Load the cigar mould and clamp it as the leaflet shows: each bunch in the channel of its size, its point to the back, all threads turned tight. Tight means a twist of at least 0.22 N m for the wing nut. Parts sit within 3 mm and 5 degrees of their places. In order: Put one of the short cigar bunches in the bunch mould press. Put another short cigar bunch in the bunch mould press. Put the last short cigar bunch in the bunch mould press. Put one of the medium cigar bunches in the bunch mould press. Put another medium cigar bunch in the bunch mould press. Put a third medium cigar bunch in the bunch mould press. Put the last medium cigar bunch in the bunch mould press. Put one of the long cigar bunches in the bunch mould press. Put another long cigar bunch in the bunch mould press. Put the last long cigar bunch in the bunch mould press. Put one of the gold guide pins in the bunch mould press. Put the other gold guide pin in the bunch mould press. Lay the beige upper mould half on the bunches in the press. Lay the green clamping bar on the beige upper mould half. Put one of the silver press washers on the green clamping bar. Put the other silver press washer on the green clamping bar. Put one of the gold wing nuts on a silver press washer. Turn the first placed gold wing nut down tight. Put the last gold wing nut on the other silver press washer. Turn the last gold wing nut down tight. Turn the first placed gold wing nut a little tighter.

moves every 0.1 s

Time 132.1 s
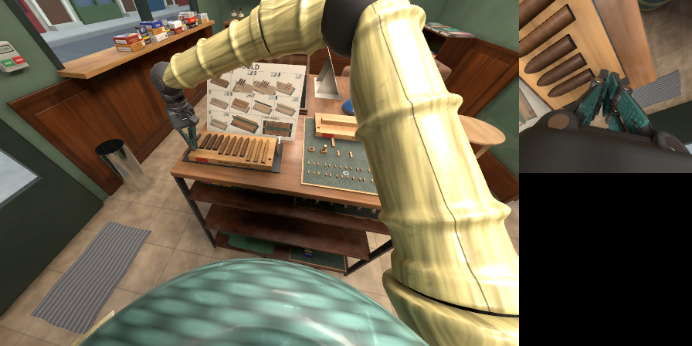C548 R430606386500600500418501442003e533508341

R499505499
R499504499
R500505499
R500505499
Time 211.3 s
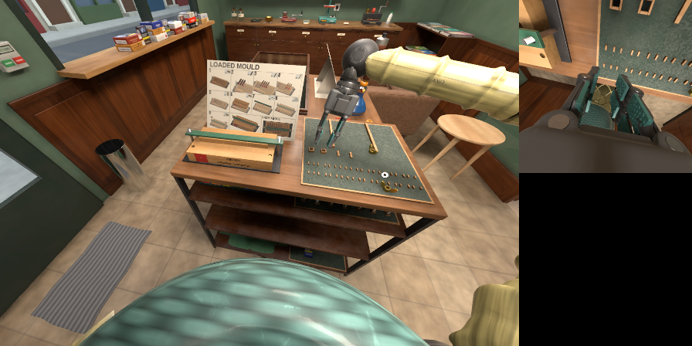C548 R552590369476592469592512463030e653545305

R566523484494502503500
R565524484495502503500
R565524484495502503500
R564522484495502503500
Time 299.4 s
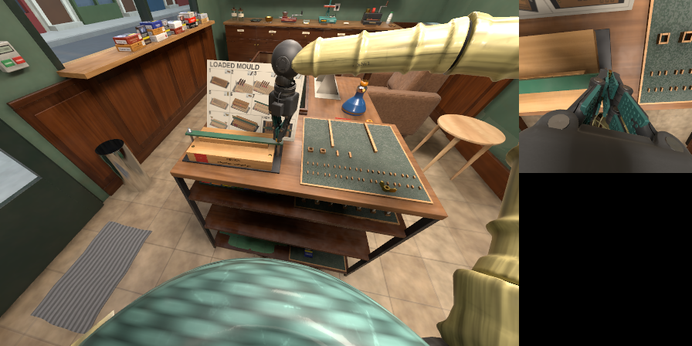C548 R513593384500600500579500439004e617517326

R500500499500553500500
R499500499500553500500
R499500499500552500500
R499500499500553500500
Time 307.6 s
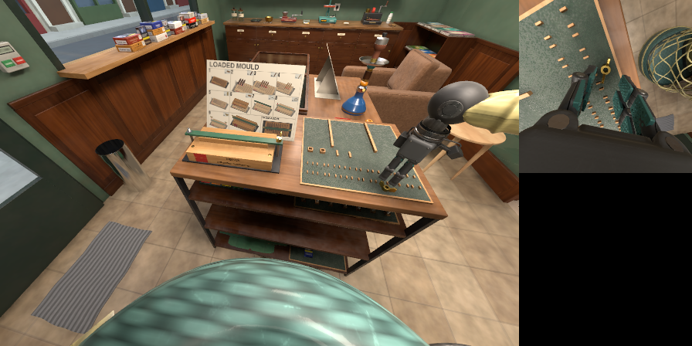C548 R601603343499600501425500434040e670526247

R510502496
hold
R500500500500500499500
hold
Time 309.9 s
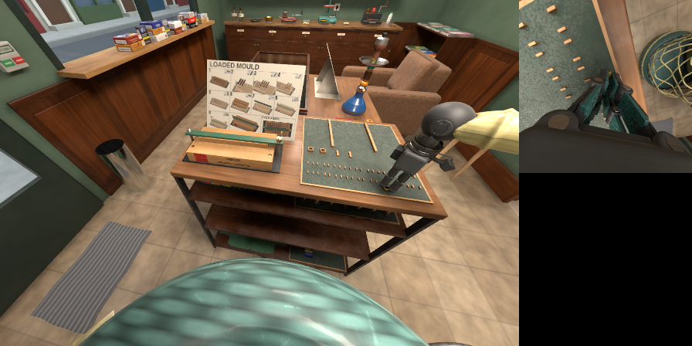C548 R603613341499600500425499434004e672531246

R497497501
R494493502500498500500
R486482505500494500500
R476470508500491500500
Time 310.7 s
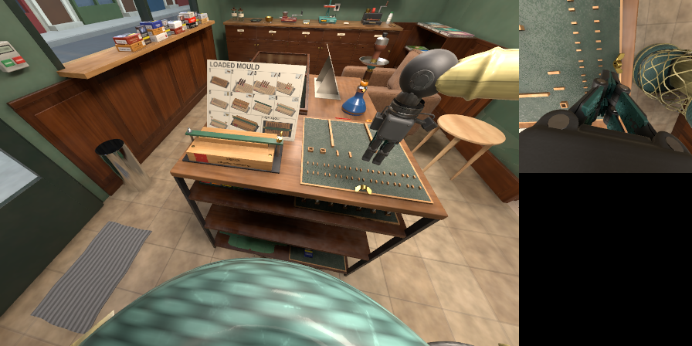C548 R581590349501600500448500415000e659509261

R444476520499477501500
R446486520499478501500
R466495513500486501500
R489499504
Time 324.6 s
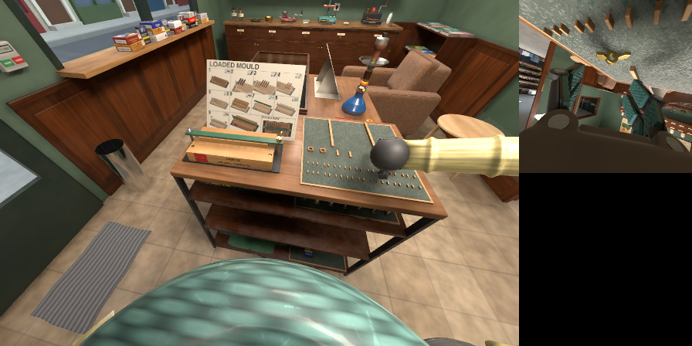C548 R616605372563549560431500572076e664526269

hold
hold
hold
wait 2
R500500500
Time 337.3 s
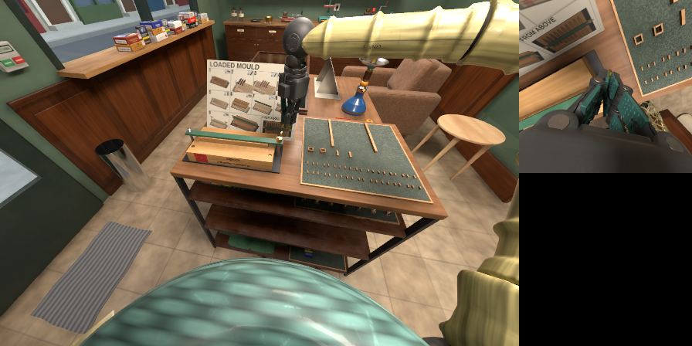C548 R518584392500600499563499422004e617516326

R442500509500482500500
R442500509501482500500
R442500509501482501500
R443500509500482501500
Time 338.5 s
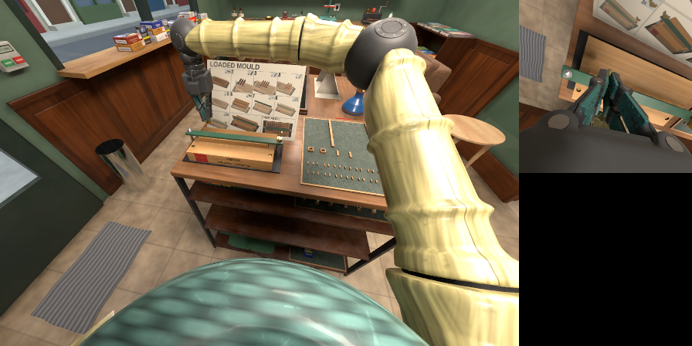C548 R442585404501600499600499495004e549526352

R451505508501484500500
R461504506501488500500
R472503505501491501500
R485502504501495501500
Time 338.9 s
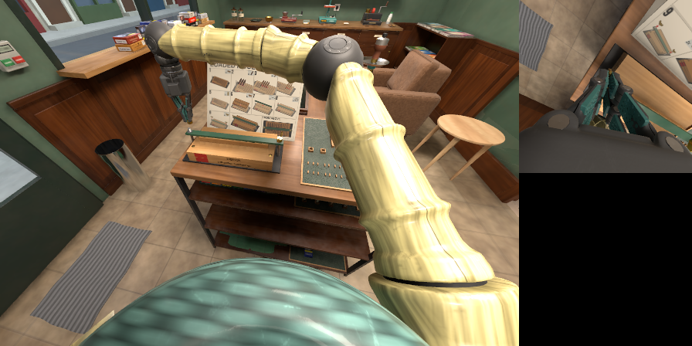C548 R425587406501600499599499513004e531532352

R494501502501498500500
hold
R500499500
hold
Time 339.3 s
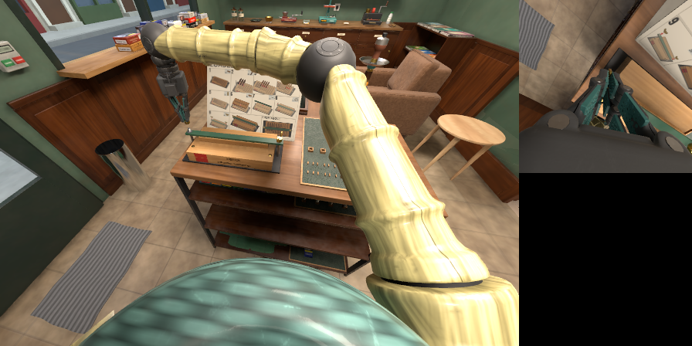C548 R422587407501600500599499517004e529532352

hold
hold
hold
hold
R501500500
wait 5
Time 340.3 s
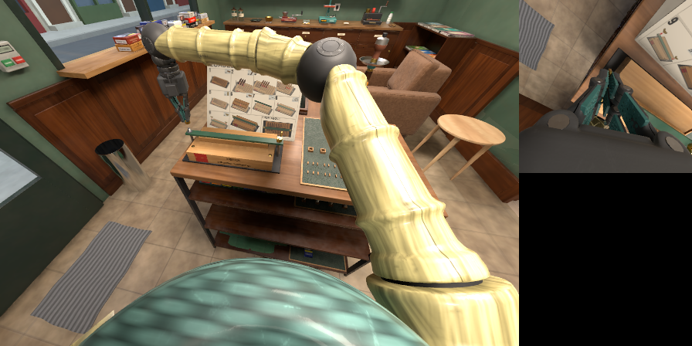C548 R422587407501600500599499517004e529532352

hold
R501499495
R503500490
R505500486500499501500
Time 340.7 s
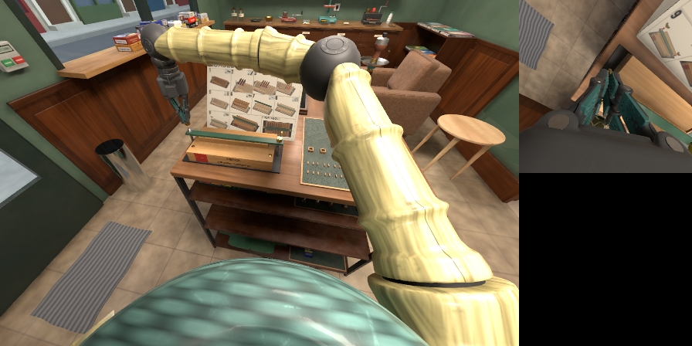C548 R423588404501600500599499517004e531531352

R506500484
R504501488
R502502494
hold
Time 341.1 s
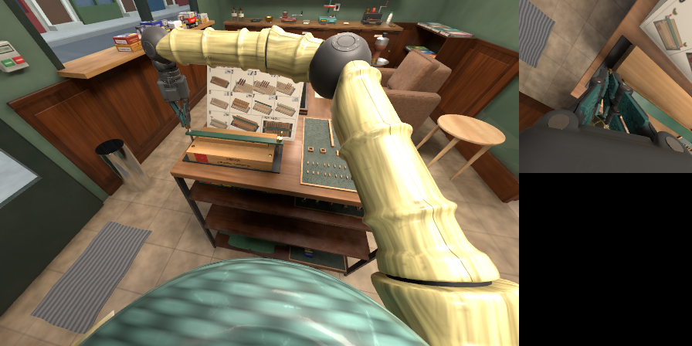C548 R425588400500600500598500517004e535530352

hold
hold
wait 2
R499500499
R499501499500501500500
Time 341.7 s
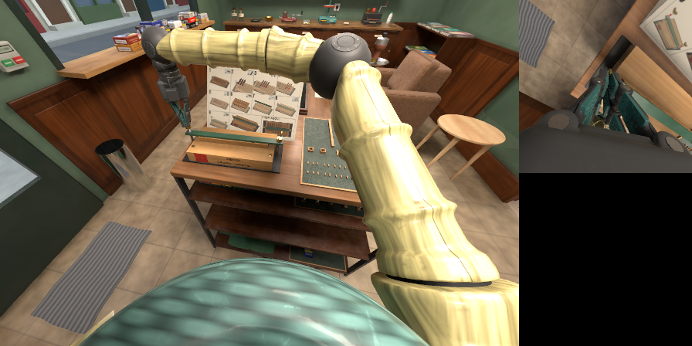C548 R425588400500600500598500517004e535530352

R500503499
R500504500
R500506500
R500500500
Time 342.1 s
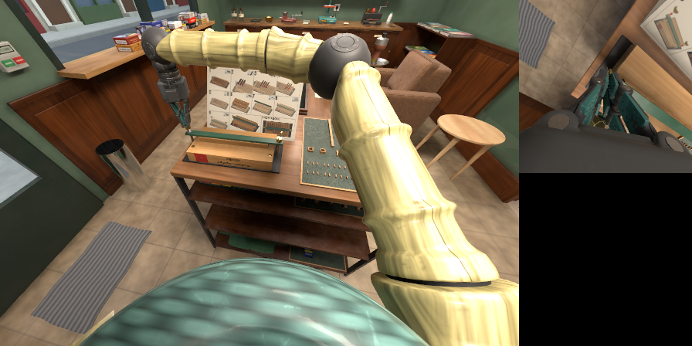C548 R424589400500600500599500516004e535531353

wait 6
R500501500
hold
R500502500
hold
hold
hold
hold
R501502500
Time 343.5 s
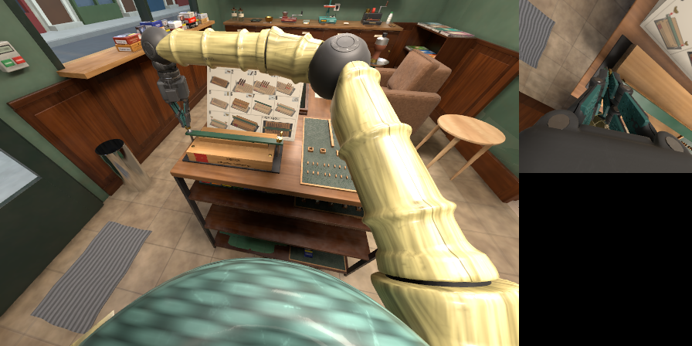C548 R424589400500600500599500517004e535531353

hold
R500502499
R499502499
hold
R498502500
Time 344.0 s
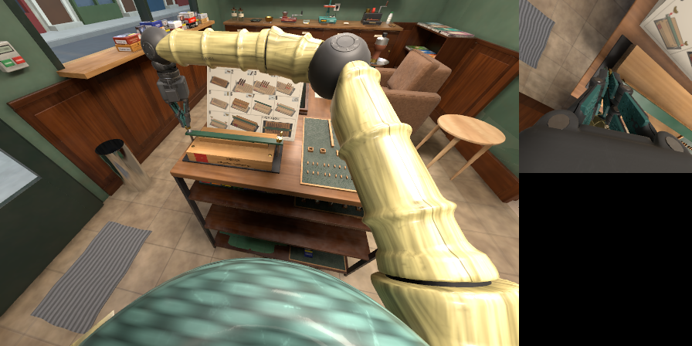C548 R424589400500600500599500517004e535530352

hold
R499503501
R500502501500500500500
R500502502
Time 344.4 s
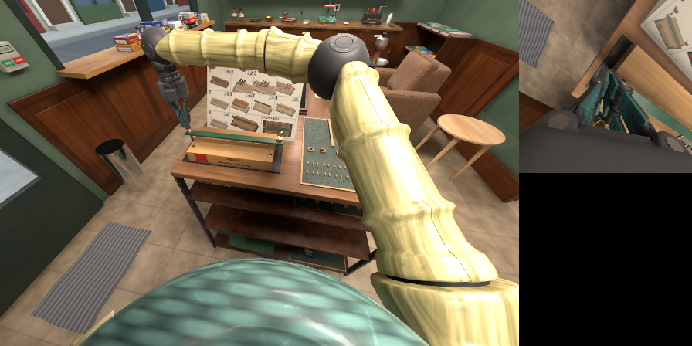C548 R424589400500600500599500517004e534531353

R501502502
R502502501
hold
R503502500
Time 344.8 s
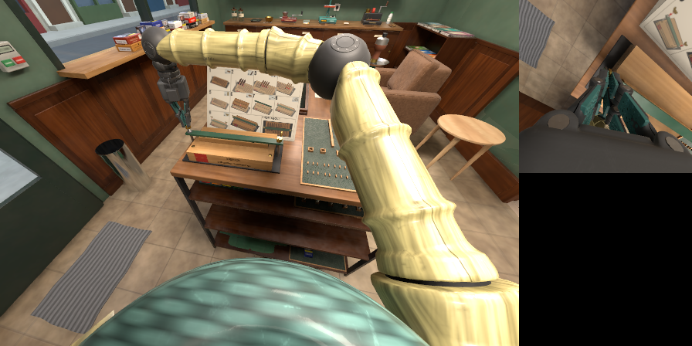C548 R425589400500600500599500517004e535531353

R502502499
R501502498
R500502497
R499502498
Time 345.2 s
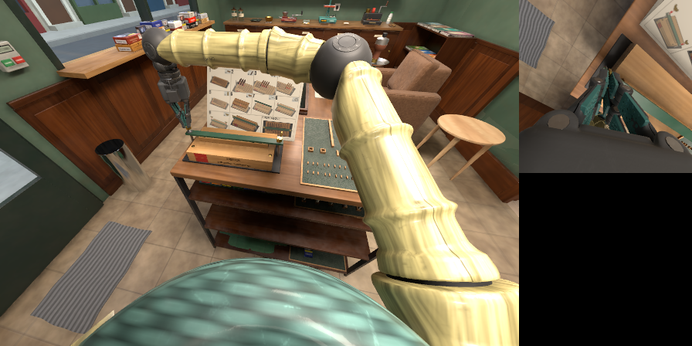C548 R425589400500600500599500516004e536531352

R499501500
R500501500
R500501500
R500501500
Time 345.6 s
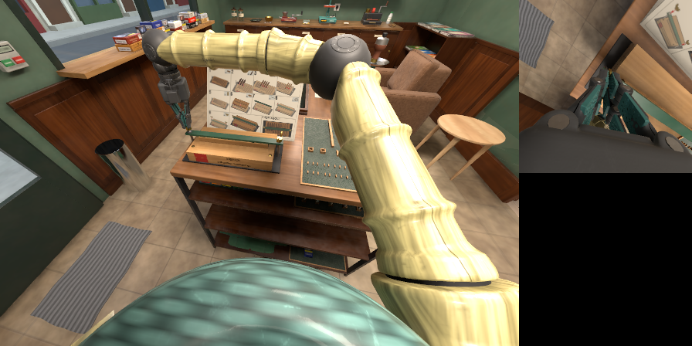C548 R425590400500600500599500517004e535531353

R500502500
R500503500
R500502500
R500502500
R500502500
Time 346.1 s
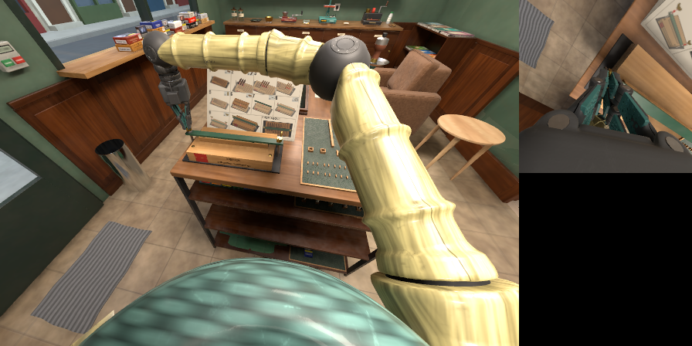C548 R425591400500600500599500517004e535532353

R500503500
hold
R500504500
R500503500
hold
hold
R500503500501500500500
R500500500500500500500
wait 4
R500500500500522500500
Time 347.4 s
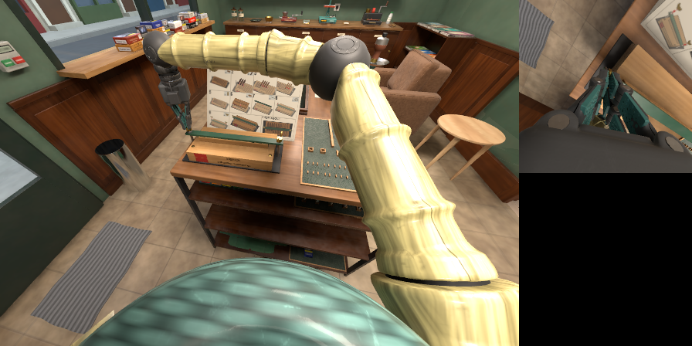C548 R425591400500600500599500517004e536531353

R500500500500544500500
R500500500500552500500
R500500500500552500500
R501500499500552500500e496483493
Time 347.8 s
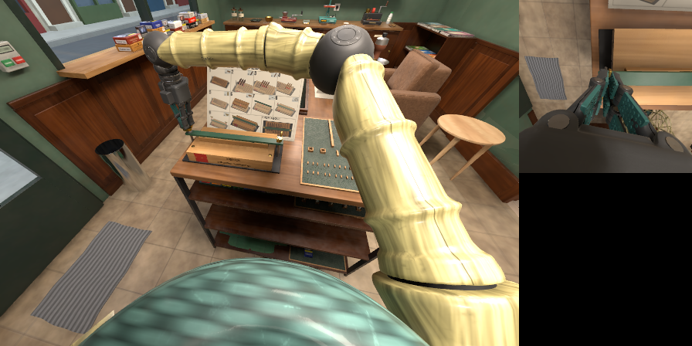C548 R425591400500600500590500456004e534527351

R501500499500552500500
R501500499500551500500
R501500499500552500500e493482491
R501500498500553500500
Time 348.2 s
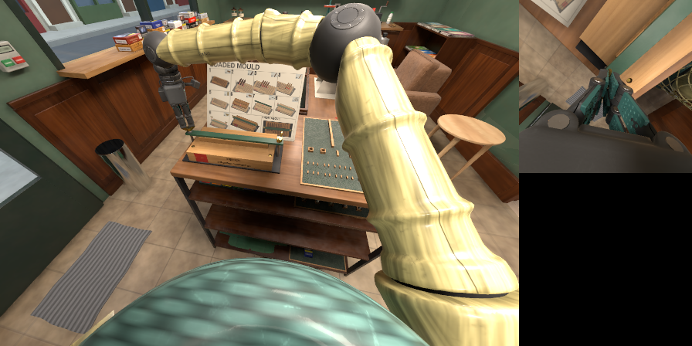C548 R425591400500600500521500402004e532519347

R500500498500553500500
R500500498499554500500e491481488
R500500497500555500500
R500500497500554500500
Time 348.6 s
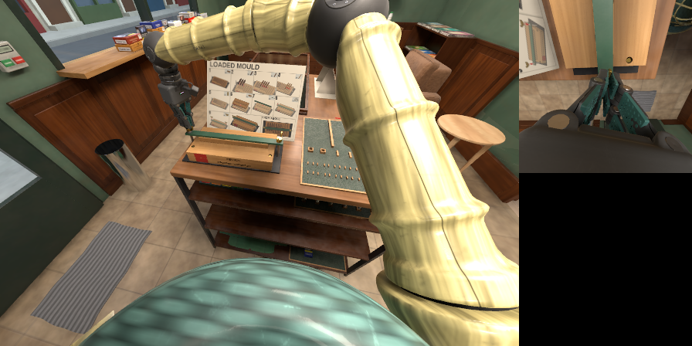C548 R425591400500600500442500418004e528511342

R500500497500554500540
R499500496500555500540e485480484
R499500498500554500540e483480482
R499499499500525500536
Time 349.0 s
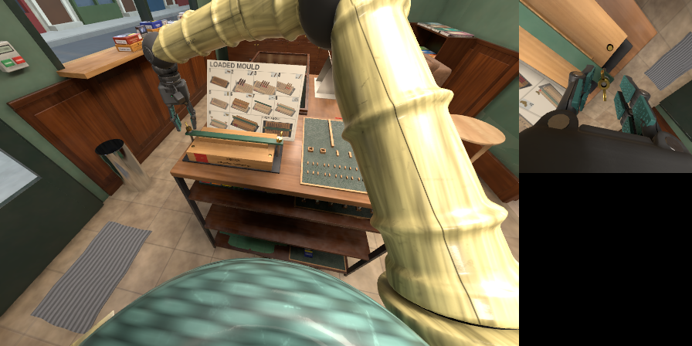C548 R425591399500600500403500477045e522503336

R500499501500481500500
R501500501500454500500
R501501501500446500500
R500500500500445500500
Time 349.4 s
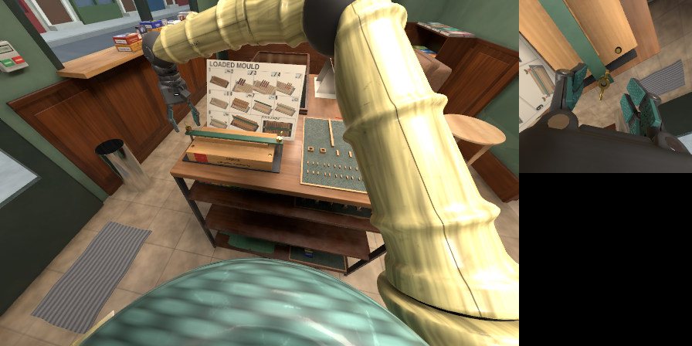C548 R425591399500600500420500440068e526508340

R500500501500445500500e511517512
R500501501500446500500
R500500500500446500500
R500500500500447500500
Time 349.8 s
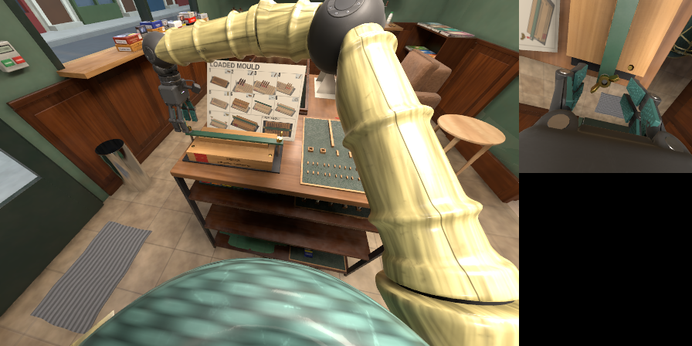C548 R425591400500600500491500400068e531516346

R501500500500447500500
R500500500500448500500
R500501500500449500500e504514507
R500500500500449500460
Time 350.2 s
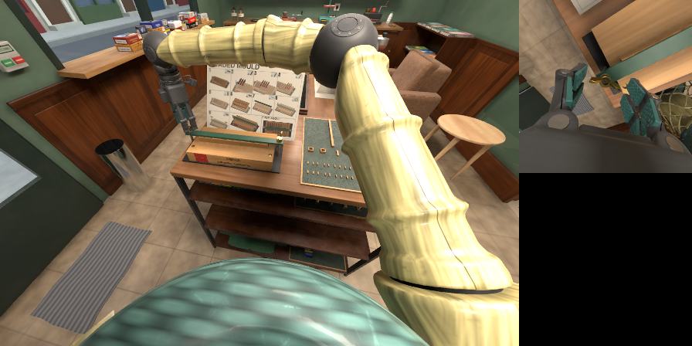C548 R425591400500600500566500425068e534524350

R500500500500448500460
R501500500500448499460
R500501500500448499460
R500501499500462500467
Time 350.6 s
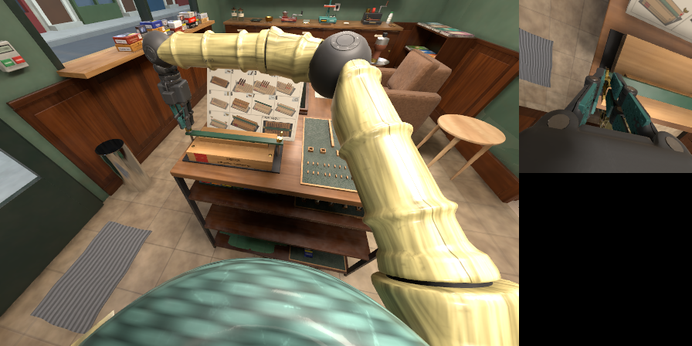C548 R425591400500600500599500484014e535531352

R500500499500501500500
R500500499500536500500
R500500499500551500500e497483493
R500500499500553500500
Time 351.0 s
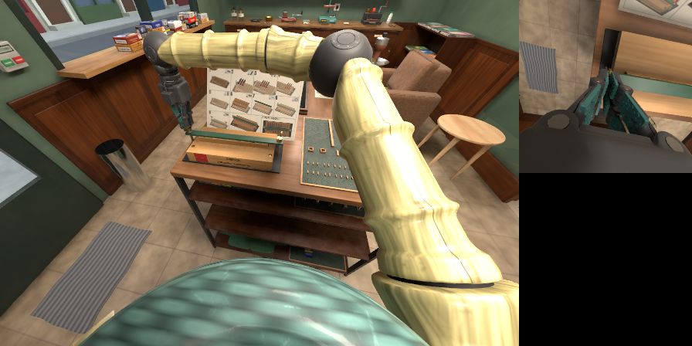C548 R425591400500600500592500461004e535528351

R500500499500552500500
R500500499500552500500
R500500499500553500500
R500500499500553500500e493481491
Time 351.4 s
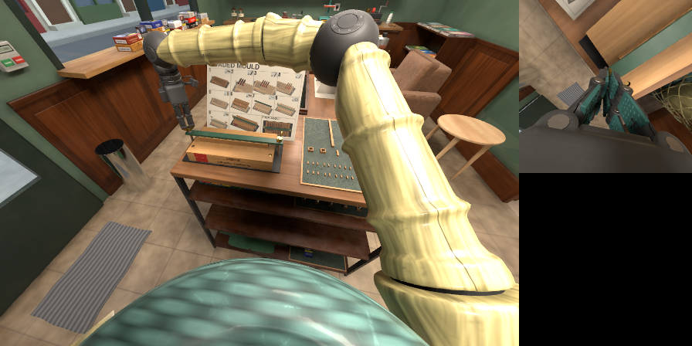C548 R425591400500600500537500407004e533521348

R500500498500553500500
R500500498500554500500
R500500498500555500500e490481488
R500500498500555500500
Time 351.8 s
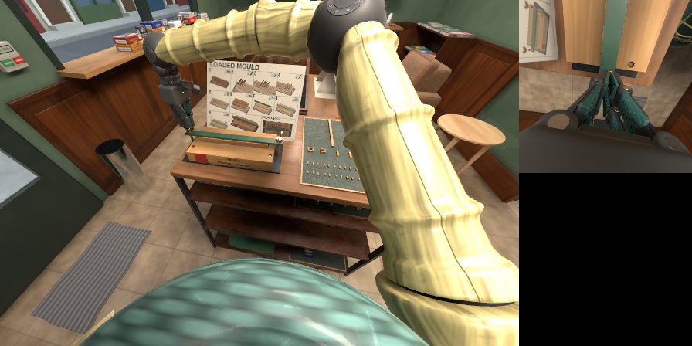C548 R425591400500600500458500409004e529514344

R499500498500555500500
R499500497500555500540e486480485
R499501497500555500540
R499500498500552500540
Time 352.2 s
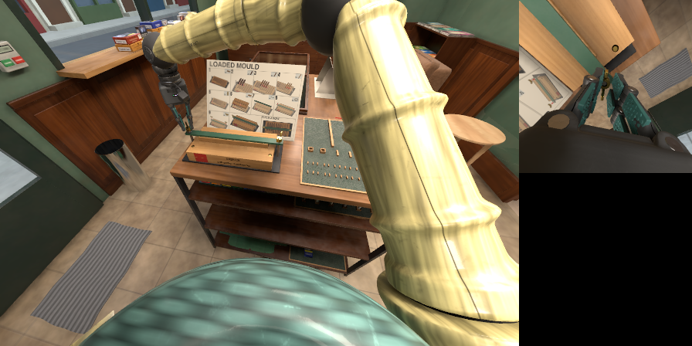C548 R425591400500600500404500470029e524506338

R500499500500518500539
R501499501500474500500e505506506
R501500501500451500500
R500500500500445500500
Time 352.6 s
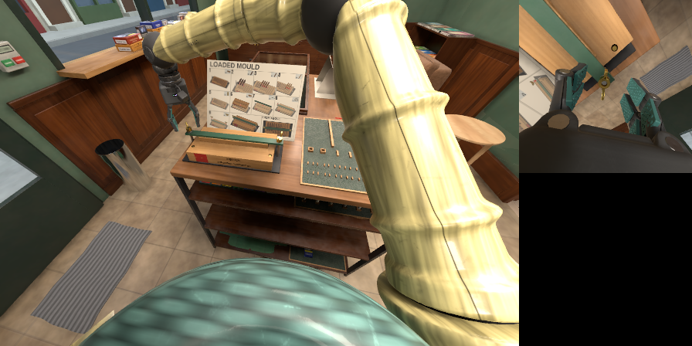C548 R425591400500600500411500454068e525507339

R500500500500445500500
R501500501500446500500
R500500500500446500500e509517510
R500500500500446500500
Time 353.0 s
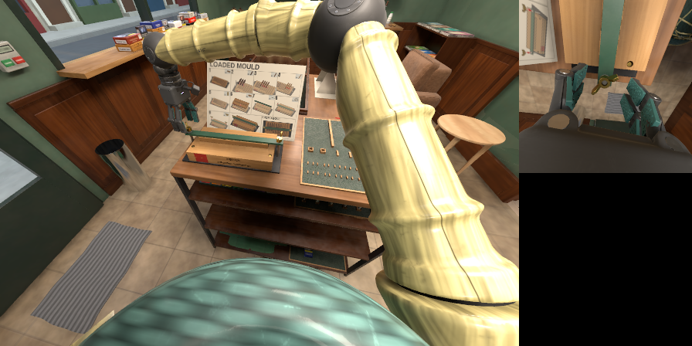C548 R425591400500600500475500403068e530515345

R500500500500446500500
R500501500500448500500
R500500500500448500500
R500500500500448500460e504513507
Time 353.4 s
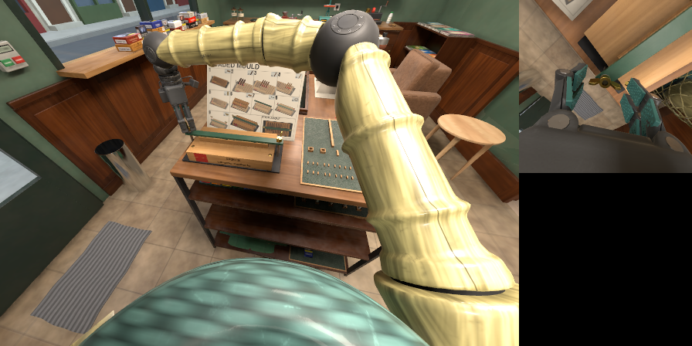C548 R425591400500600500544500410068e534523349

R500500500500449500460
R500500500500448500460
R500501499500448499490
R500501499500448499490
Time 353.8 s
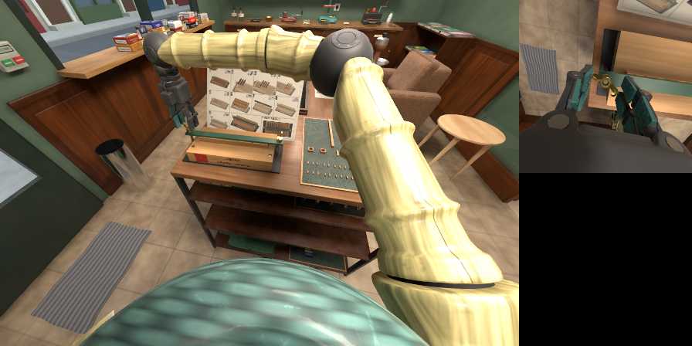C548 R425591400500600500595500469049e535530352

R500501500500458500490
R500501500499480500500
R500501500499495500500
R500501499500499500500
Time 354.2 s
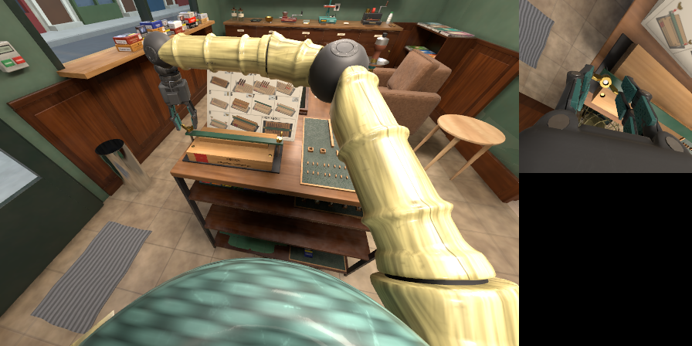C548 R425591400500600500599500516049e536533353

hold
hold
hold
R500501500500500500519
hold
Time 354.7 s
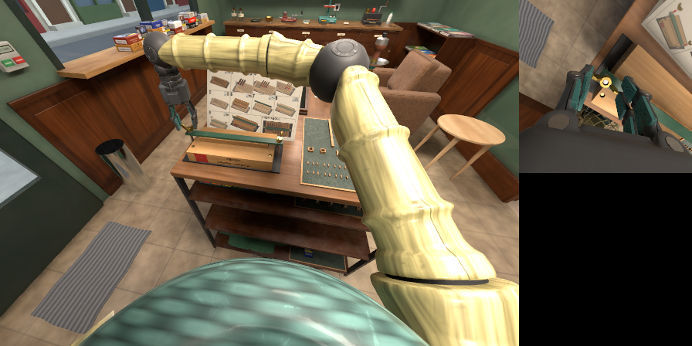C548 R425591400500600500599500517051e536533353

hold
hold
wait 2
R500497499
R500493499
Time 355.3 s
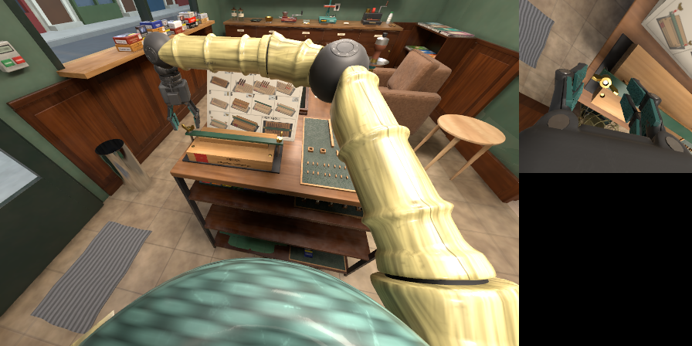C548 R425591400500600500599500517068e536533353

R500487500
R500484500
R500487499
R500491499
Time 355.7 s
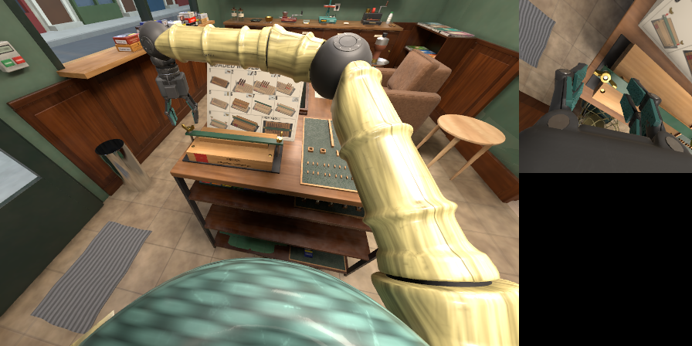C548 R425585399500600500599500517068e536530352

R501495500
hold
R500500500
hold
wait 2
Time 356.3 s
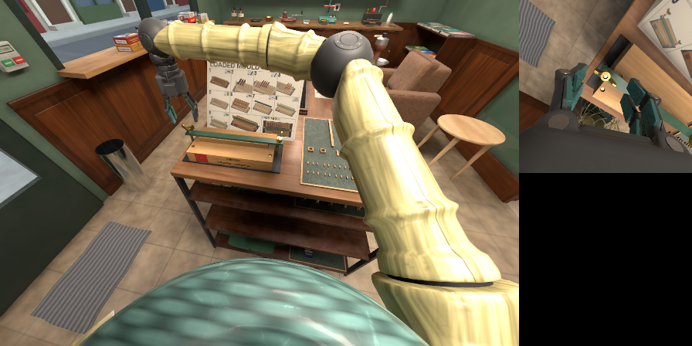C548 R425584399500600500599500517068e536530352

R500500500500507499497
R500500500500515499489
R499501500500525500500
R500501500500534500493
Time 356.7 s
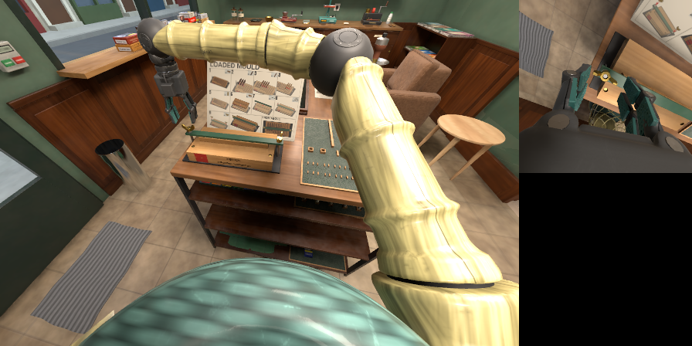C548 R425585399501600500600499494057e535528352

R500501500500539500500e498487494
R499501500501540500492
R500501499500540500500
R500502500500540501492
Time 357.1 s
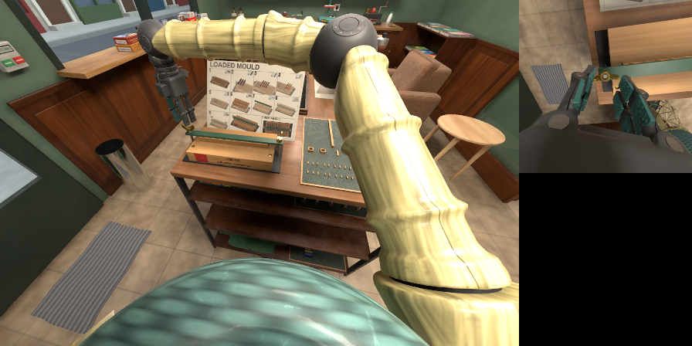C548 R425585400501600500583499445041e534523349

R500501501500540500500
R499501500500541500492
R499501500501540500500e495486493
R500502499500539500495
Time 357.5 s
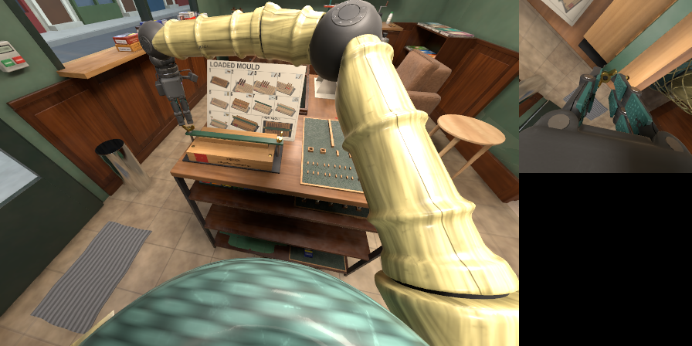C548 R425586400500600500536500407025e532518347

R500503499500536500500
R500505500500531500500
R500509500500520500500
R500512500500509500500
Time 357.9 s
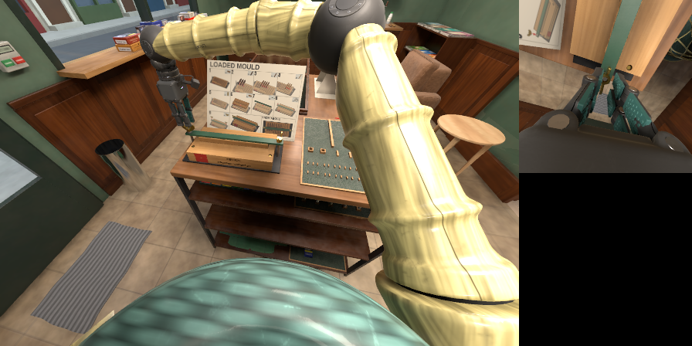C548 R425588400501600500486500401019e530516345

R500510500
R500507500
R500504500
hold
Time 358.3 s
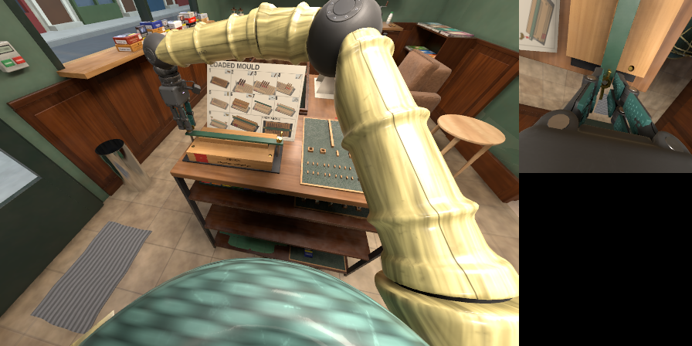C548 R425592400501600499482500402019e530517346

hold
hold
R500499500501500500481
hold
hold
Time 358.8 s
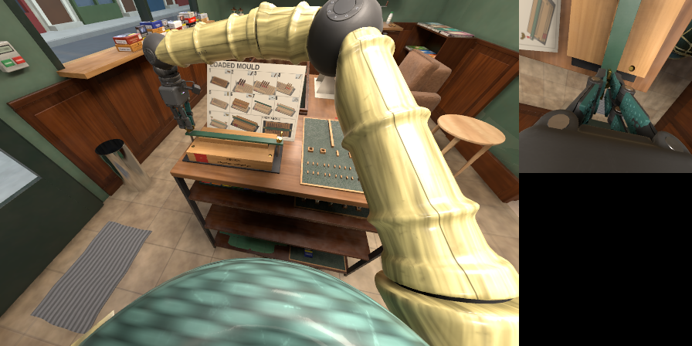C548 R425592400501600501482501402004e530517346

hold
hold
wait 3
R500500499499520500500e496493495
R500500499500540500500
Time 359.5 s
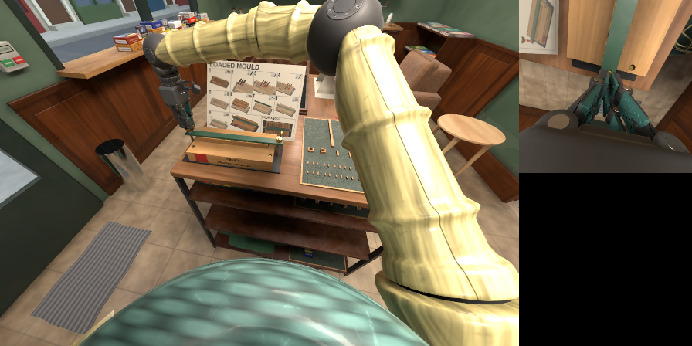C548 R425592400500600500470500405004e529515345

R500500498500546500500
R500500498500546500500e490483488
R500500498500547500500
R499500498500547499540
